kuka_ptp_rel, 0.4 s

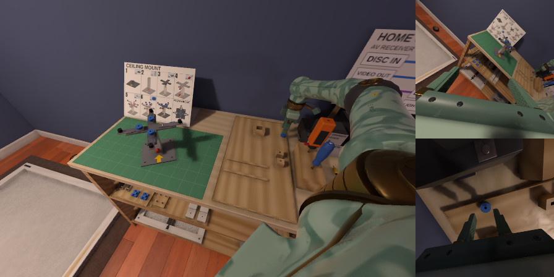R joints 100 80 -121 49 134 -81 -43, 356 -724 53, 1 0 -100, -50 86 0, 39. L joints -31 45 82 140 -91 96 -30, 292 367 317, 67 -56 -49, -47 -83 32, 110. Torso joints 313. Base. Head -40 43. Camera 140 -53 533, 57 -47 -68, -64 -77 0

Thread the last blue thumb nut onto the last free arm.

R: PTP_REL {A1 -1.01, A2 -0.31, A3 -0.05, A4 -0.48, A5 0.55, A6 0.85, A7 -0.74}
